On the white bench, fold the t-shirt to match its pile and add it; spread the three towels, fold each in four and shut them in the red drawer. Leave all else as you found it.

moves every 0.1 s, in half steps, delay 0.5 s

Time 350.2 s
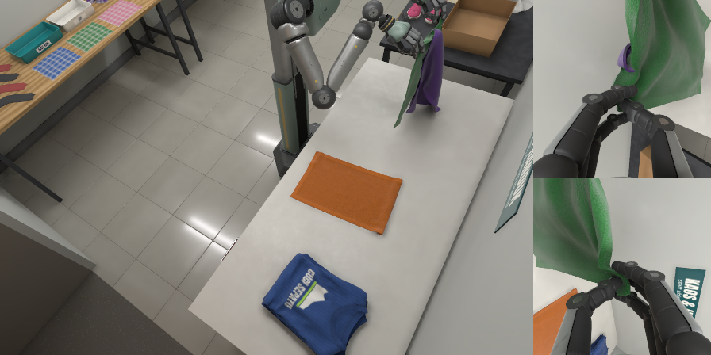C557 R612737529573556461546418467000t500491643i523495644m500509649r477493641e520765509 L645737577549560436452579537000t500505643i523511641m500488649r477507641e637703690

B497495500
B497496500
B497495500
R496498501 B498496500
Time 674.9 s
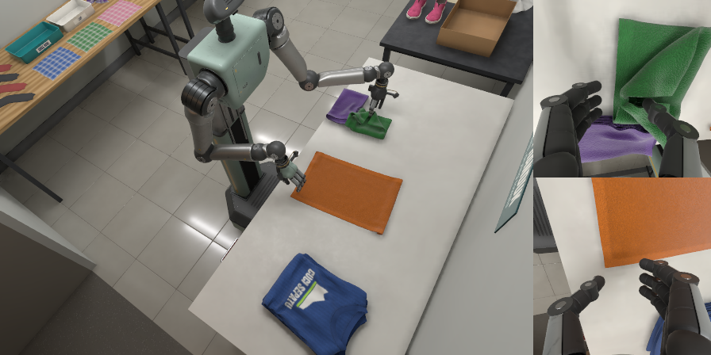C557 R482839452522597487584474452050t500465645i523533647m500533646r477533647e385806483 L591852565488599490450485415060t500540645i523462646m500462647r477463647e507799573

L511496521515500486500
L509488518510500489500
L509480518505500490500
L506470513503500491500
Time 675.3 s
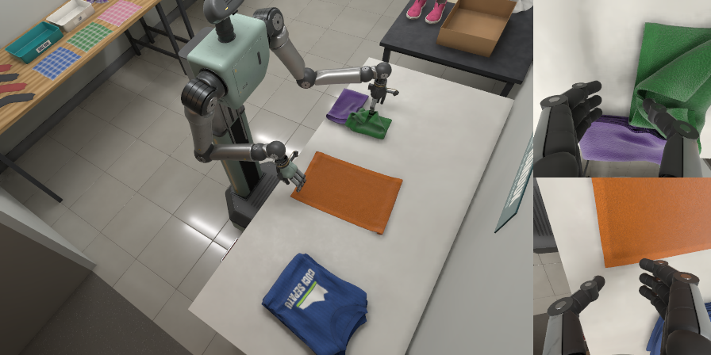C557 R482839452522597487584474452050t500465645i523533647m500533646r477533647e385806483 L595852572499600503449502414060t500540645i523462646m500462647r477463647e505800580

L504466509502502492500
L500464504500504493500
L496466498498506497500
L490466488494508499500
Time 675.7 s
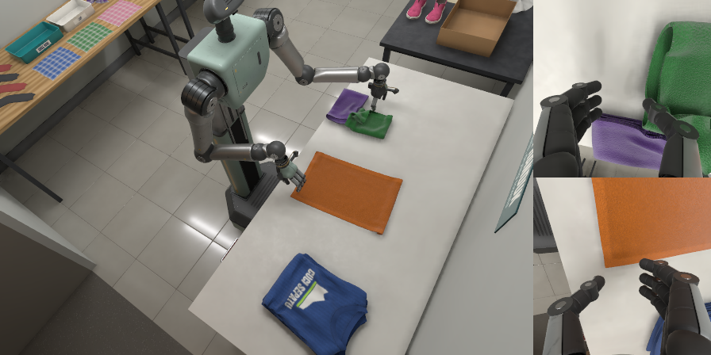C557 R482839452522597487584474452050t500465645i523533647m500533646r477533647e385806483 L598850576508599511450513414060t500540645i523462646m500462647r477463647e504801585

L487464480493508500500
L483466473493508500500
L481470470494510499500
L478476469494510499500
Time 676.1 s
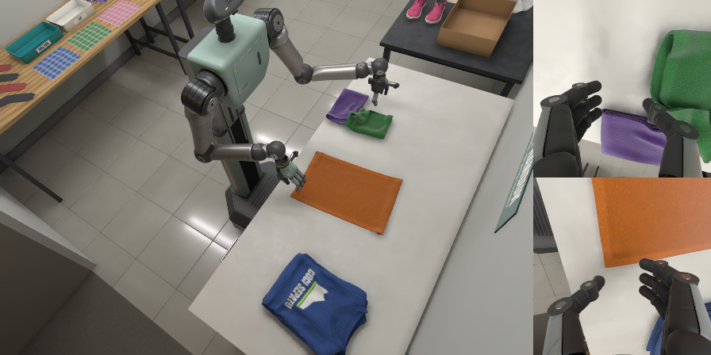C557 R482839452522597487584474452050t500465645i523533647m500533646r477533647e385806483 L598842577513599510448515416060t500540645i523462646m500462647r477463647e502801586

L476484470494510499500
L475486469496510498500
L474488464497510499500
L473490462499510498500
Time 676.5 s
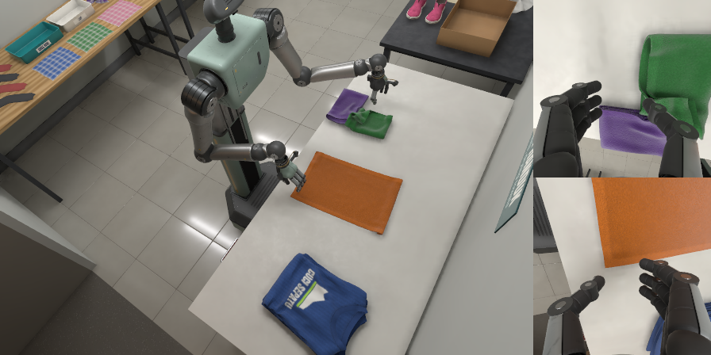C557 R482839452522597487584474452050t500465645i523533647m500533646r477533647e385806483 L595836572514599505443512419060t500540645i523462646m500462647r477463647e500802583

L471494462499512498500
L470496460497512499500
L471494462497510499500
L480496477
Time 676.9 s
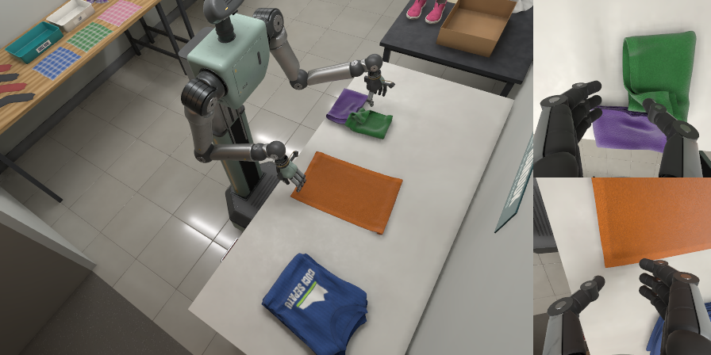C557 R482839452522597487584474452050t500465645i523533647m500533646r477533647e385806483 L590834565516599501437510423060t500540645i523462646m500462647r477463647e496804580

hold
L500498500
hold
L498498501t500501500i500498501m500498500r500498500
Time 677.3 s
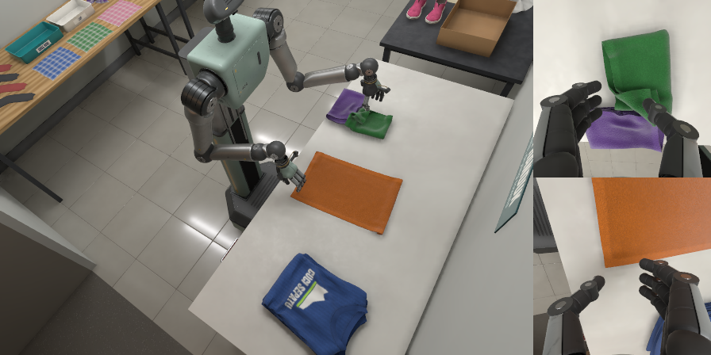C557 R482839452522597487584474452050t500465645i523533647m500533646r477533647e385806483 L584833555517599498431510428060t500540645i523462646m500462647r477463647e492805578

L494498502502492499500t500505500i500494501m500495500r500494500e497500502
L491500501502482499500t500508500i500491501m500492500r500491500
L489500502503478501500t500511500i500489500m500489500r500489500
L491500504503478501500t500512500i500489500m500488500r500488500
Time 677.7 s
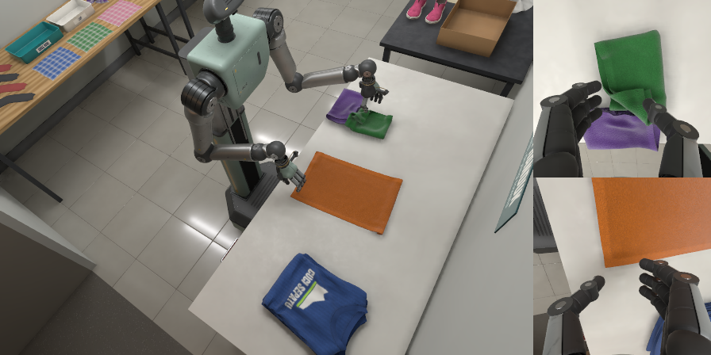C557 R482839452522597487584474452050t500465645i523533647m500533646r477533647e385806483 L584833555517599498431510428060t500540645i523462646m500462647r477463647e491805578

L491502504503478501500t500513499i500488499m500488499r500488499
L491502504503478501500t500514499i500488499m500488499r500488499
L491502504503478501500t500513500i500488500m500488500r500488500
L491502501503478501500t500513500i500488500m500488500r500489500
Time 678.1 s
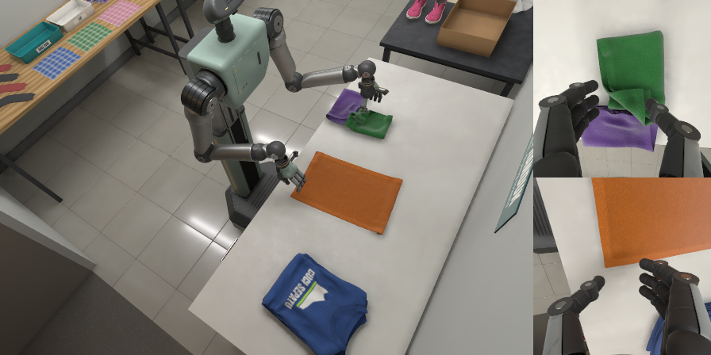C557 R482839452522597487584474452050t500465645i523533647m500533646r477533647e385806483 L582833555517599502440512420077t500547645i523453647m500453647r477453647e491805580

L491502501503478501500t500510501i500489500m500488500r500492501
L492502503504478500500t500510501i500490500m500494501r500494501
L492504503503478501500m500493500r500494501
L493504504503478501500t500505500r500494500
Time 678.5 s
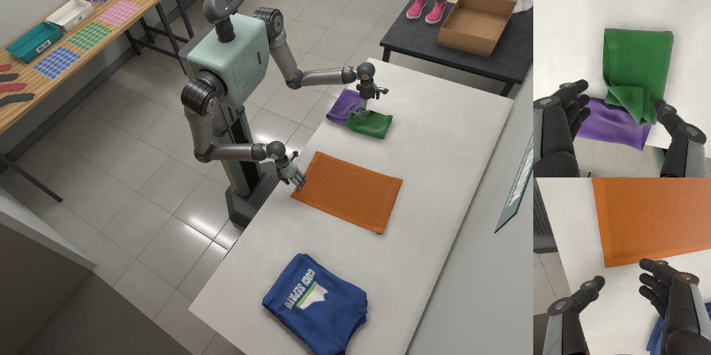C557 R482839452522597487584474452050t500465645i523533647m500533646r477533647e385806483 L581833556516599506453513413102t500560645i523440647m500440647r477441646e492805585

L492506503503476501500t500503499
L492506503504476502500
L492506503504478502500
L492506503503478501500
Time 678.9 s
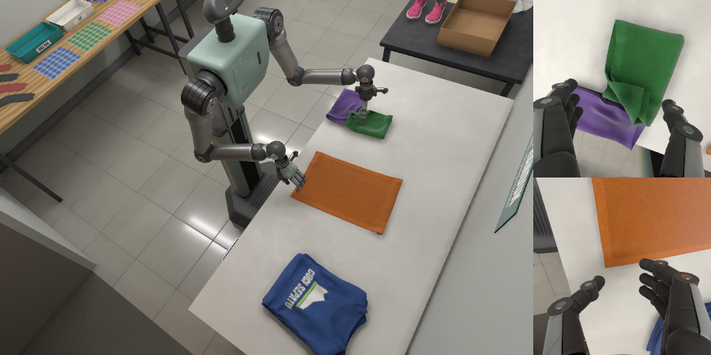C557 R482839452522597487584474452050t500465645i523533647m500533646r477533647e385806483 L580835557514598512470515406126t500573646i523426647m500427647r477429647e494804588

L493506504504476500500
L492506503504476500500
L494508502503476501500
L493508504503476501500
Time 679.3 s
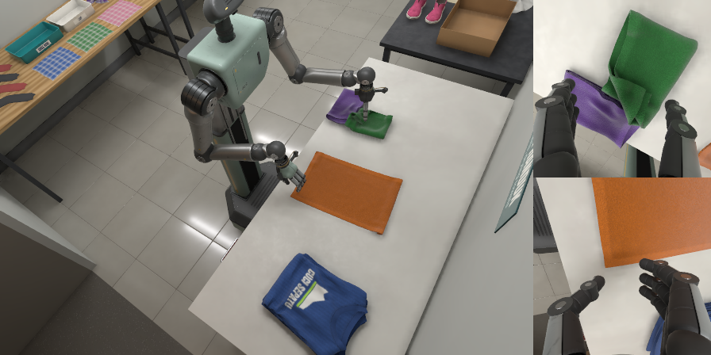C557 R482839452522597487584474452050t500465645i523533647m500533646r477533647e385806483 L579836557510598516485517403126t500575645i523426647m500426647r477426647e497803591

L493508504503476501500
L494508502503476501500
L495508503503476501500
L495510503504476500500
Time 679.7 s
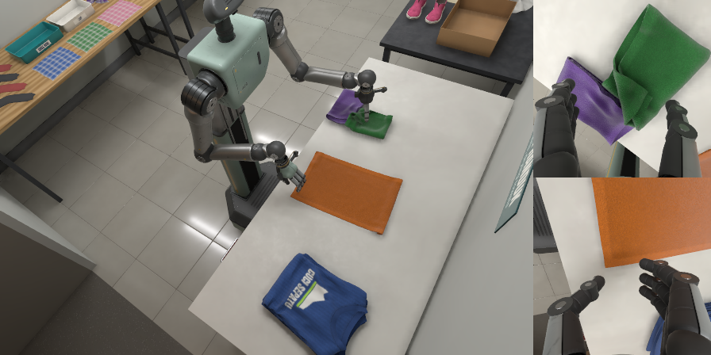C557 R482839452522597487584474452050t500465645i523533647m500533646r477533647e385806483 L577838558507598520503520402126t500575645i523426647m500426647r477426647e499802592

L495512503504482500500
L495512503503488501500
L495518503500494500500
L495522503
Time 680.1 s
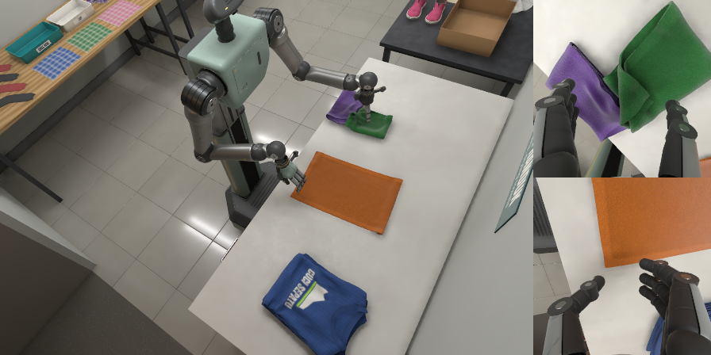C557 R482839452522597487584474452050t500465645i523533647m500533646r477533647e385806483 L576840559502597523520522405126t500575645i523426647m500426647r477426647e501801593

L496526505
L496526505500500500500
L497524507
L497518507
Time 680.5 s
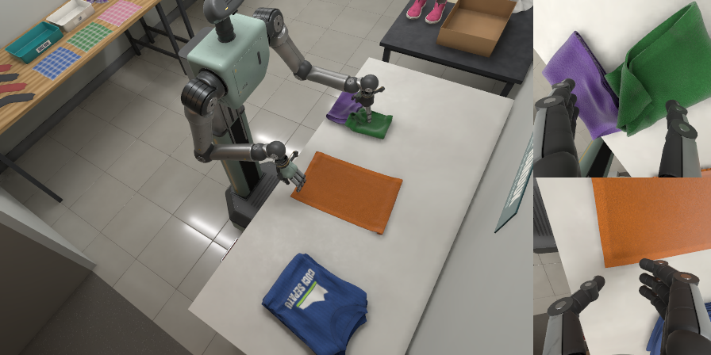C557 R482839452522597487584474452050t500465645i523533647m500533646r477533647e385806483 L576844559500597525530524408126t500575645i523426647m500426647r477426647e502801593

L495510508
L494504509
L494500506
hold
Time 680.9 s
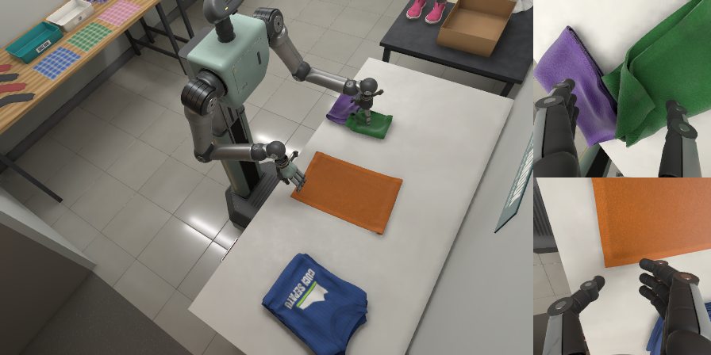C557 R482839452522597487584474452050t500465645i523533647m500533646r477533647e385806483 L576850560499597525530524408126t500575645i523426647m500426647r477426647e500801593

hold
hold
L493498507
L486498516
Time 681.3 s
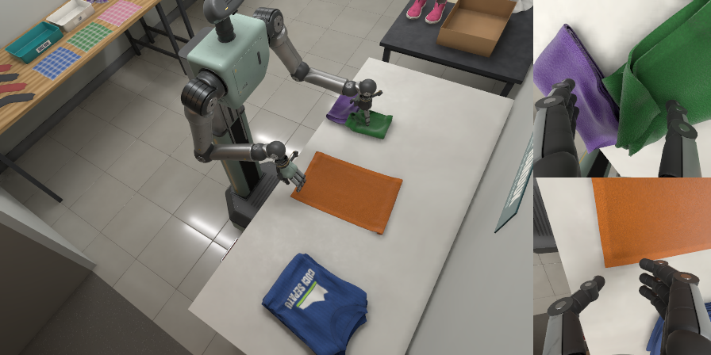C557 R482839452522597487584474452050t500465645i523533647m500533646r477533647e385806483 L575851562500597525530524408126t500575645i523426647m500426647r477426647e498802593

L484498520
L484498520
L486496519
L487490520
L487486520
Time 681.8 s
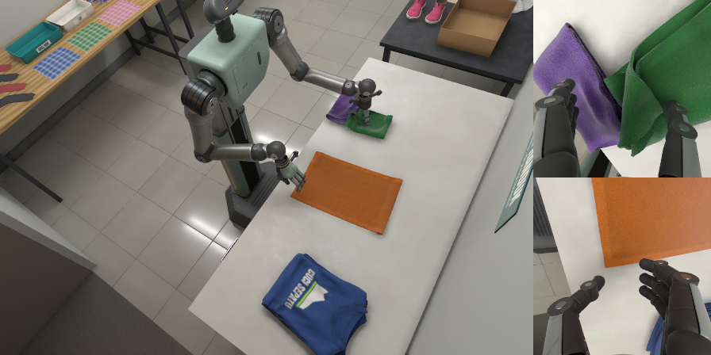C557 R482839452522597487584474452050t500465645i523533647m500533646r477533647e385806483 L573851564500597525530524408126t500575645i523426647m500426647r477426647e497802595

L488482522
L486480523
L488480522
L489480524
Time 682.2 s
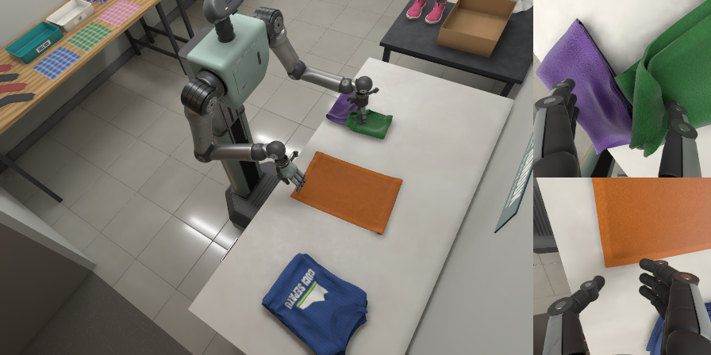C557 R482839452522597487584474452050t500465645i523533647m500533646r477533647e385806483 L571851568500597525530524408126t500575645i523426647m500426647r477426647e494802598

L488478526
L488478526
L488482526
L488486529
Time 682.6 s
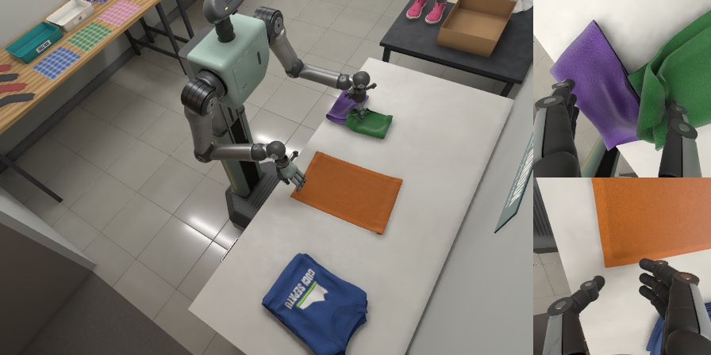C557 R482839452522597487584474452050t500465645i523533647m500533646r477533647e385806483 L569847573500597525530524408126t500575645i523426647m500426647r477426647e492802602

L488490529
L490492528
L491494530
L489496531
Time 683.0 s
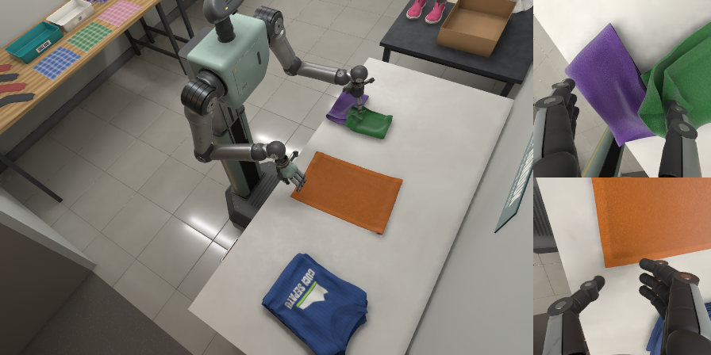C557 R482839452522597487584474452050t500465645i523533647m500533646r477533647e385806483 L566842579500597525530524408126t500575645i523426647m500426647r477426647e489802606

L490496528
L488500529e481502503
L489504531
L489506531
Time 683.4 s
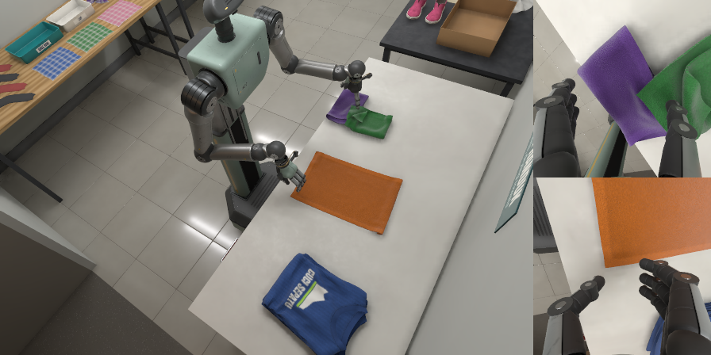C557 R482839452522597487584474452050t500465645i523533647m500533646r477533647e385806483 L564841586500597525530524408126t500575645i523426647m500426647r477426647e486802609

L490506528
L490506525
L491504520
L493498514
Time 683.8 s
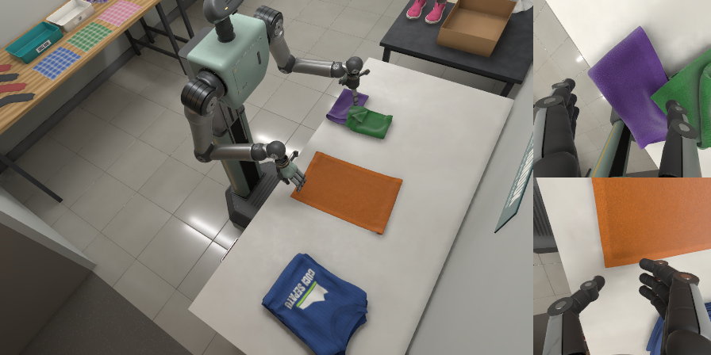C557 R482839452522597487584474452050t500465645i523533647m500533646r477533647e385806483 L562842592500597525530524408126t500575645i523426647m500426647r477426647e481802610

L496492512
L495486510
L494482509
L495478508
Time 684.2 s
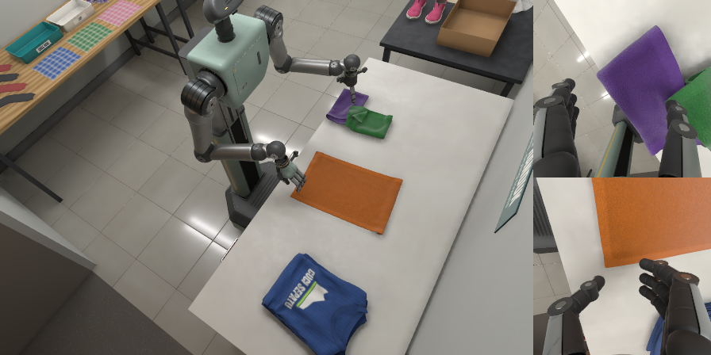C557 R482839452522597487584474452050t500465645i523533647m500533646r477533647e385806483 L561843597500597525530524408126t500575645i523426647m500426647r477426647e478802611

L497476507
L498472504
L497472502e499508479
L498480501e493512471
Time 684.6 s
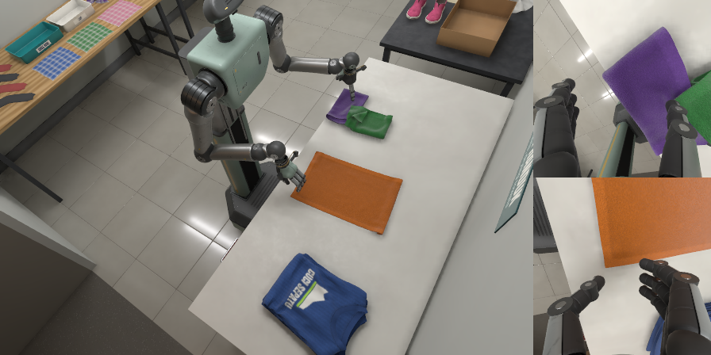C557 R482839452522597487584474452050t500465645i523533647m500533646r477533647e385806483 L560841599500597525530524408126t500575645i523426647m500426647r477426647e477802612

hold
hold
hold
L506502484496500498500
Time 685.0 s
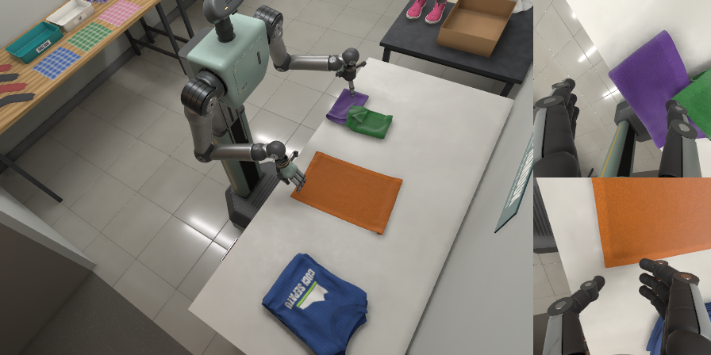C557 R482839452522597487584474452050t500465645i523533647m500533646r477533647e385806483 L560835601500597525530524408126t500575645i523426647m500426647r477426647e477802612

L515506469490498495500
L520508461488498493500
L519508459488500493500
L520508461490500492500
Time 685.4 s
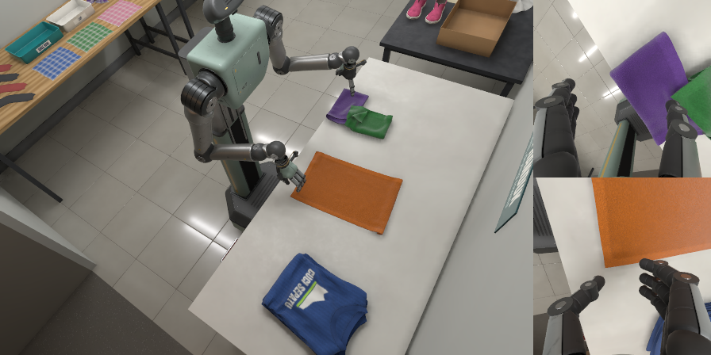C557 R482839452522597487584474452050t500465645i523533647m500533646r477533647e385806483 L560835600500597525530524408126t500575645i523426647m500426647r477426647e477803610

L519508464490498492500
L519508464487498491500
L518508462488500493500
L519508459
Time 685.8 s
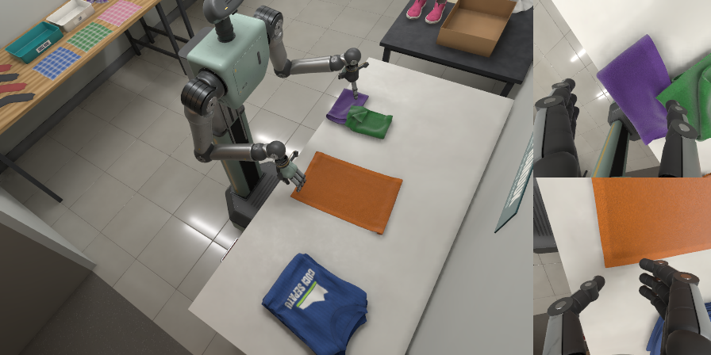C557 R482839452522597487584474452050t500465645i523533647m500533646r477533647e385806483 L564837593504598518531516406126t500575645i523426647m500426647r477426647e478804604

L522508457
L526508455504500500500
L526508452507500500500
L526506455508500502500
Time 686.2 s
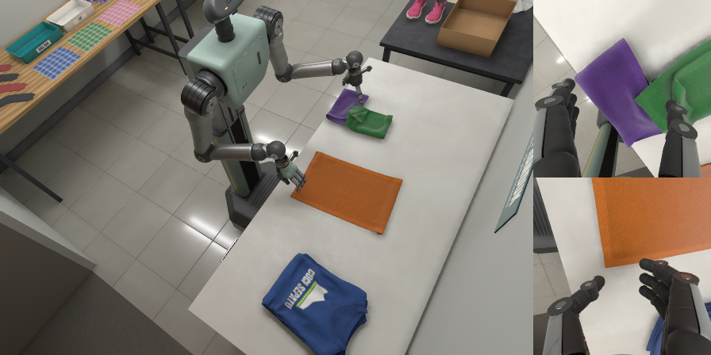C557 R482839452522597487584474452050t500465645i523533647m500533646r477533647e385806483 L570839583509599509533506406126t500575645i523426647m500426647r477426647e479806596

L523508459508500502500
L515510469507500503500
L509512480507500503500
L502518492507500503500
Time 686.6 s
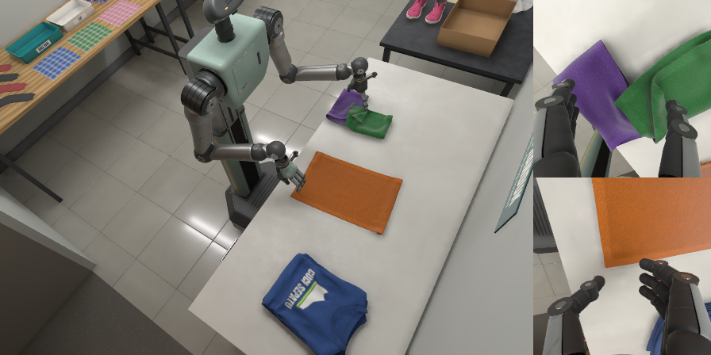C557 R482839452522597487584474452050t500465645i523533647m500533646r477533647e385806483 L575841574509599512533509406126t500575645i523426647m500426647r477426647e487805595

L496524498507500503500
L494528502506500501500
L494528502506500501500
L491520504506500501500
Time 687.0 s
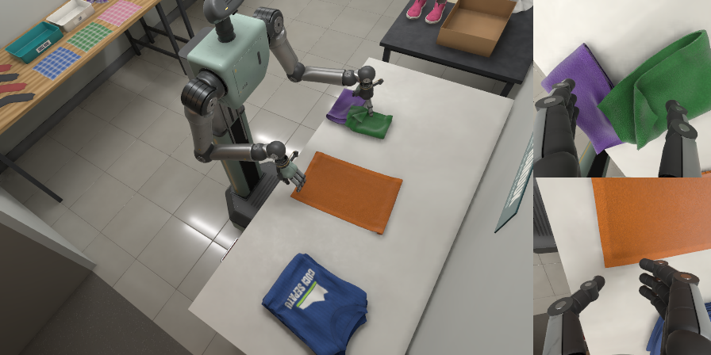C557 R482839452522597487584474452050t500465645i523533647m500533646r477533647e385806483 L579844568506598518533515407126t500575645i523426647m500426647r477426647e495803594

L489512505504500500500
L482506512
L476500518
L471498521
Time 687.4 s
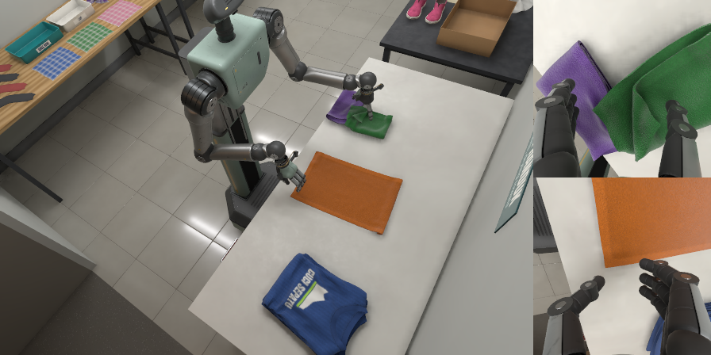C557 R482839452522597487584474452050t500465645i523533647m500533646r477533647e385806483 L578850568504597523532521408126t500575645i523426647m500426647r477426647e496802594

L471496521
L474488522
L478480521
L479476523
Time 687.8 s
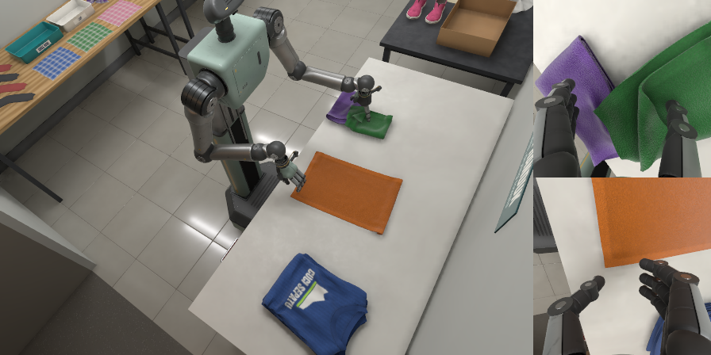C557 R482839452522597487584474452050t500465645i523533647m500533646r477533647e385806483 L575852570504597525532522408126t500575645i523426647m500426647r477426647e493803597

L480476527
L481476529498500501500
L482478531
L483484530497500499500
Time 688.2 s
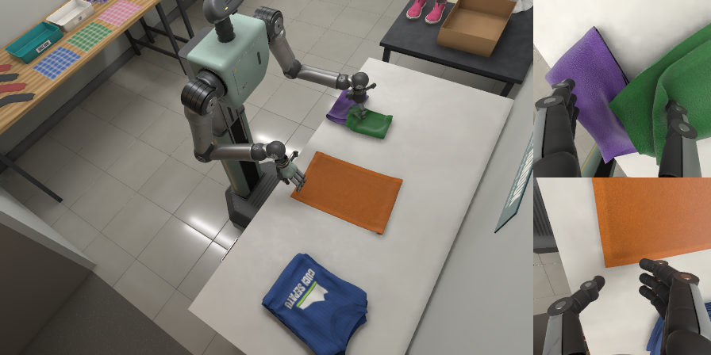C557 R482839452522597487584474452050t500465645i523533647m500533646r477533647e385806483 L570850574505597525533522408126t500575645i523426647m500426647r477426647e488803602

L485488531
L486492530499500498500
L486494530
L486498530497500499500
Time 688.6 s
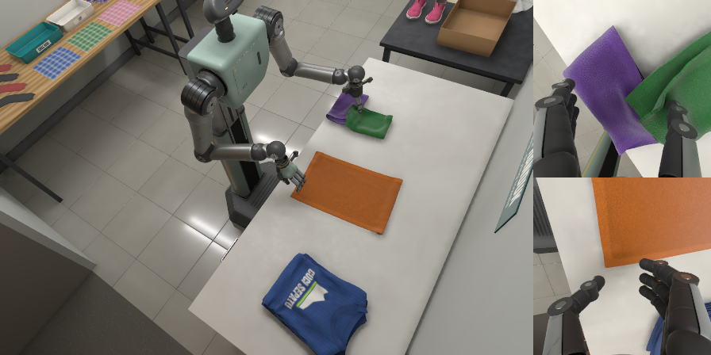C557 R482839452522597487584474452050t500465645i523533647m500533646r477533647e385806483 L566845581504597524532521408126t500575645i523426647m500426647r477426647e484803605

L487500532e472504494
L487504535
L487506535499500498500
L490506533
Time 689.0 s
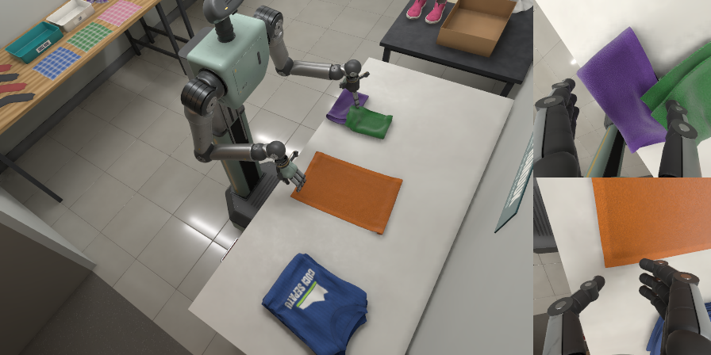C557 R482839452522597487584474452050t500465645i523533647m500533646r477533647e385806483 L563843587505597522532520407126t500575645i523426647m500426647r477426647e479803608

L492504524497500499500
L496498517494500499500
L498492511491500497500
L497484509491500497500
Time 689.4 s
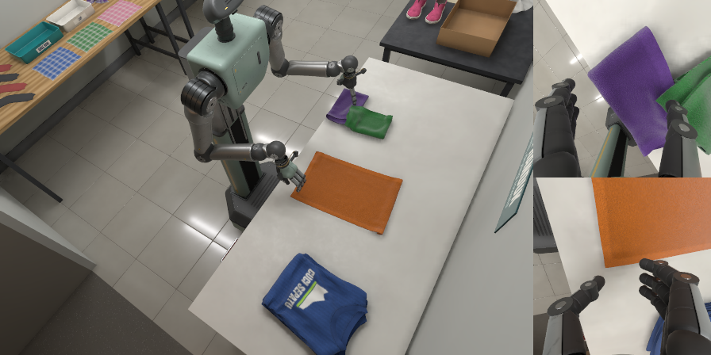C557 R482839452522597487584474452050t500465645i523533647m500533646r477533647e385806483 L561845596506598520533517407126t500575645i523426647m500426647r477426647e473804607

L495480508491500497500
L497476507492500495500
L498474504492500495500
L498482501
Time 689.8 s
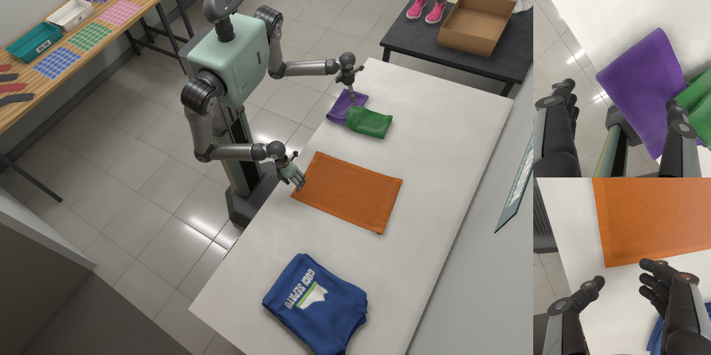C557 R482839452522597487584474452050t500465645i523533647m500533646r477533647e385806483 L560845599507598516533513406126t500575645i523426647m500426647r477426647e469805603

hold
hold
hold
L497494495500506500500t500497500i500503500m500504500r500503500
